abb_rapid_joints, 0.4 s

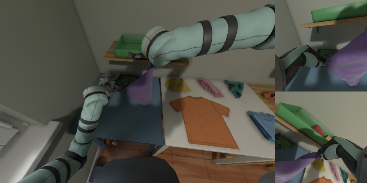R joints 120 55 -90 119 98 -110 150, 518 -95 1101, 28 0 -96, 89 -37 26, 0, tips 11 48 99, 17 36 102, 3 44 105. L joints 30 7 -16 126 37 -106 96, 506 63 951, 29 -56 -77, -93 -35 -9, 0, tips 12 -37 105, 20 -42 106, 4 -39 105. Torso joints 226. Base. Head -3 41. Camera 153 -4 1346, 65 -4 -76, -5 -100 1
T_ROB_R: MoveAbsJ [119.8,54.7,-89.7,118.5,97.5,-109.5,149.6], vmax, fine, tool0;
T_ROB_R: g_MoveTo 0.0;
T_ROB_R: Set_thumb [11.2,48.0,99.3];
T_ROB_R: Set_index [17.0,36.3,102.2];
T_ROB_R: Set_middle [2.8,43.6,104.9];
T_ROB_L: MoveAbsJ [29.6,7.2,-16.3,125.6,36.6,-105.8,96.2], vmax, fine, tool0;
T_ROB_L: g_MoveTo 0.0;
T_ROB_L: Set_thumb [12.4,-37.0,105.2];
T_ROB_L: Set_index [20.1,-42.5,105.7];
T_ROB_L: Set_middle [3.7,-39.2,105.3];
Set_torso [225.9];
Set_base [0.0,0.0,0.0];
Set_head [-2.8,41.2];

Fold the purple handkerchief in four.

T_ROB_R: Set_thumb [13.8,49.4,99.0];
T_ROB_R: Set_index [16.8,34.3,101.5];
T_ROB_R: Set_middle [3.7,39.1,102.6];
T_ROB_L: MoveAbsJ [29.5,7.2,-16.3,125.6,36.5,-105.8,96.2], vmax, fine, tool0;
T_ROB_L: Set_thumb [13.7,-52.9,99.2];
T_ROB_L: Set_index [16.7,-31.0,100.8];
T_ROB_L: Set_middle [4.0,-34.4,102.8];
Set_base [0.1,0.0,0.0];
